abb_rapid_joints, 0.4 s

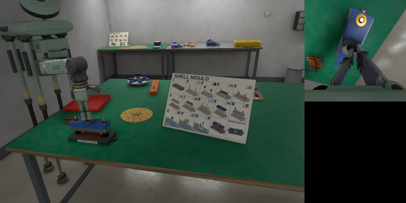R joints 49 98 -87 46 -86 97 -45, 843 -292 136, 0 0 -100, 68 -73 0, 6. Torso joints 610. Base. Camera 1608 -820 552, -53 76 -38, 83 56 -5
MoveAbsJ [48.6,98.2,-87.4,46.1,-85.9,97.4,-45.3], vmax, fine, tool0;
g_MoveTo 6.0;
Set_torso [610.2];
Set_base [0.0,0.0,0.0];

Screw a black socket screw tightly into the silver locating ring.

MoveAbsJ [48.4,98.1,-87.1,45.8,-86.6,97.7,-100.1], vmax, fine, tool0;
g_MoveTo 8.0;
Set_base [0.0,-0.2,0.0];
